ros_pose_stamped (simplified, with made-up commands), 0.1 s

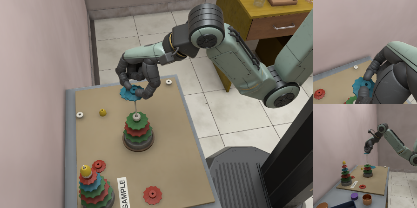R 570 63 240, 24 28 -93, 75 -66 0, 6, tips 22 37 129, 24 71 131, 8 54 76, -14 52 67. Camera 519 529 782, -1 -62 -79, -100 2 0
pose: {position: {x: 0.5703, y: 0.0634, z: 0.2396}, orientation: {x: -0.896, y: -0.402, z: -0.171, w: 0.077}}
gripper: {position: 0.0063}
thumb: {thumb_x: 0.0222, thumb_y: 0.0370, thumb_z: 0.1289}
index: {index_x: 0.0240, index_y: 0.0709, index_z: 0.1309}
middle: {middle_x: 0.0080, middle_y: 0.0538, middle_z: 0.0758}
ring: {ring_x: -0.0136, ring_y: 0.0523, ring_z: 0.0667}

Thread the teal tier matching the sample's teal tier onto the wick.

pose: {position: {x: 0.5696, y: 0.0638, z: 0.2391}, orientation: {x: -0.897, y: -0.400, z: -0.173, w: 0.076}}
gripper: {position: 0.0000}
thumb: {thumb_x: 0.0232, thumb_y: 0.0465, thumb_z: 0.1244}
index: {index_x: 0.0260, index_y: 0.0609, index_z: 0.1254}
middle: {middle_x: 0.0080, middle_y: 0.0535, middle_z: 0.0759}
ring: {ring_x: -0.0136, ring_y: 0.0519, ring_z: 0.0671}
